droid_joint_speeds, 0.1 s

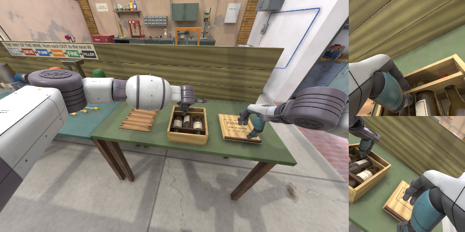R joints 115 73 -85 132 -128 67 -119, 646 -261 178, 10 1 -99, 99 10 10, 54, tips 21 21 153, 34 95 155, 9 96 154. L joints 120 29 -102 96 42 -75 93, 857 39 77, 12 3 -99, -96 -24 -13, 0, tips 23 -48 153, 26 -69 155, 9 -55 79. Torso joints 393. Base. Camera 235 12 554, 77 11 -63, 14 -99 0

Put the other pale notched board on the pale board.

[0.00, 0.00, 0.00, -0.01, 0.00, 0.00, 0.00, 0.54, 0.000, 0.000, 0.000, 0.000, 0.000, 0.000, 0.000, 0.000, 0.000, -0.02, -0.01, -0.02, -0.01, -0.04, 0.01, 0.00, 1.00, 0.000, 0.000, 0.000, 0.000, 0.000, 0.000, 0.000, 0.000, 0.000, 0.000, 0.000, 0.000, 0.00]
